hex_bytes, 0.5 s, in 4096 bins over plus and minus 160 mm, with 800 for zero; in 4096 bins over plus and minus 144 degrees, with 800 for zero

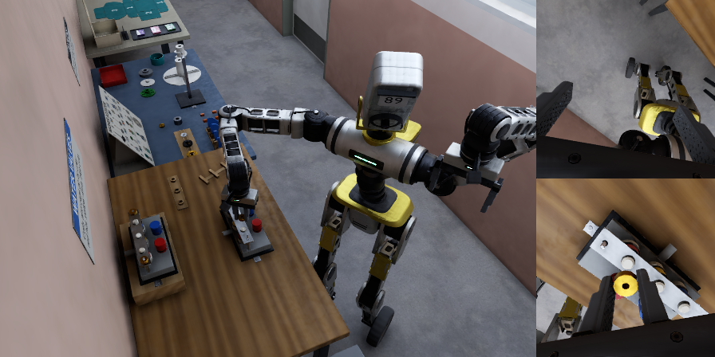R -116 1069 916, 0 100 0, -97 0 25, 25. L 424 716 668, 0 100 0, -80 0 59, 110. Base. Camera 2097, -2 70 72, 100 3 0

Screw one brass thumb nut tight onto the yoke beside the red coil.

9456FB8998007FC7C0D98800800800800800800000800800800
